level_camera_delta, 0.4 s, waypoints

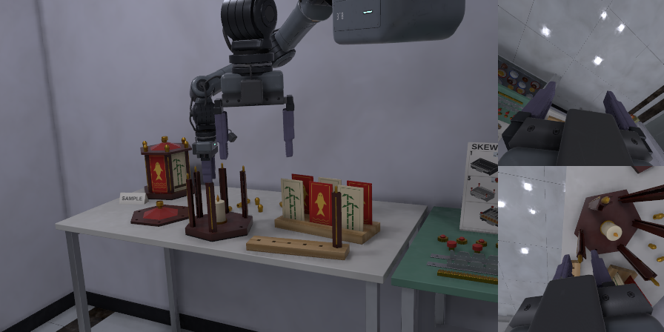R -151 413 1656, 0 100 -1, 15 1 99, 38. L 3 166 831, 0 100 0, -100 0 6, 94. Base. Camera 628, -1 23 97, 100 5 0

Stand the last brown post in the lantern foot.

R552459476500449501500 L500500500
